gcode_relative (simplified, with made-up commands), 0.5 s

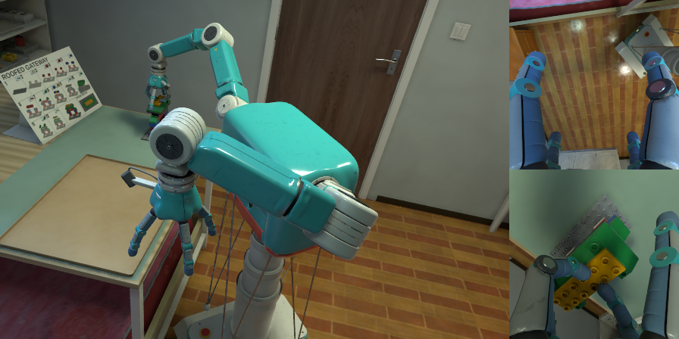R 161 -764 918, 1 -1 -100, 81 -58 1, 15, tips 0 -14 112, 85 0 117, 0 14 111, -85 0 117. L 450 315 1180, 0 0 -100, 1 -100 0, 126, tips 0 73 123, 73 0 123, 0 -73 123, -73 0 123. Base. Camera 631 818 1702, -45 -70 -55, -88 46 14

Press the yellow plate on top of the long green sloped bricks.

T1 G91 G1 X0.3 Y0.4 Z-18.1 A0.0 B0.0 C0.0 S0.3
T1 M100 (thumb) 0.0 1.1 -0.9
T1 M100 (index) -0.3 0.0 -0.7
T1 M100 (ring) 0.3 0.0 -0.7
T2 G91 G1 X-0.3 Y0.1 Z0.1
